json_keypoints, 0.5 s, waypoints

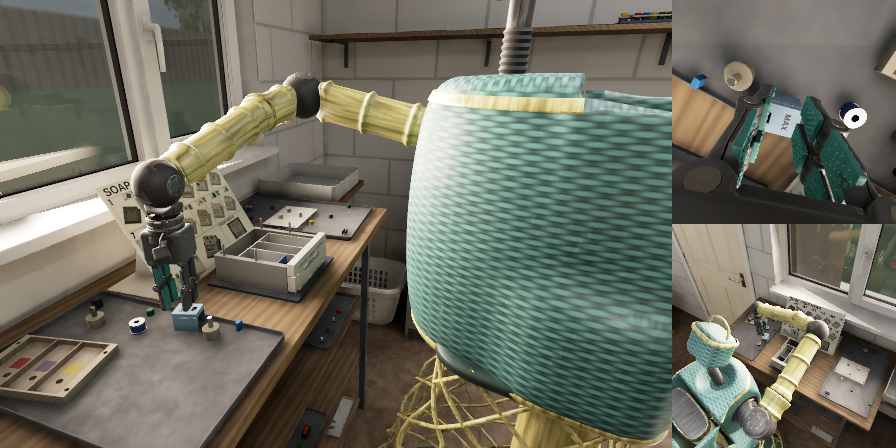R 550 337 984, 0 0 -100, 88 47 0, 29. Base. Camera -56 735 1397, 48 -79 -37, -85 -52 -1
{"arm": {"points": [549.6, 337.9, 1104.1, 528.1, 326.0, 984.1, 571.5, 348.9, 984.1]}, "base": [0.0, 0.0, 0.000]}

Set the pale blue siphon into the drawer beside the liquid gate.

{"arm": {"points": [548.9, 337.9, 1066.0, 513.1, 318.4, 946.0, 585.6, 356.7, 946.1]}}
